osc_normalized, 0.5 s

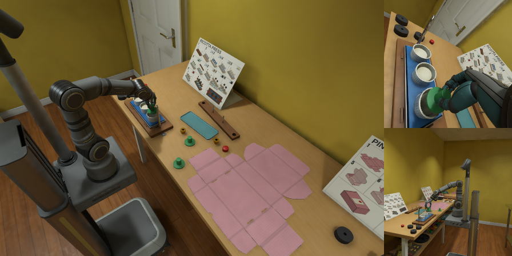R 408 155 1008, 0 0 -100, 79 61 0, 17, tips 13 25 104, 20 55 105, 6 55 104. Base. Camera 42 -739 1780, 41 58 -71, 82 -58 0

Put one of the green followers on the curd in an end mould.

[-0.003, -0.004, -0.022, 0.015, -0.003, 0.000, 0.93, 0.000, 0.000, 0.000, 0.000, 0.000, 0.000, 0.000, 0.000, 0.000, 0.000, 0.000, 0.000]
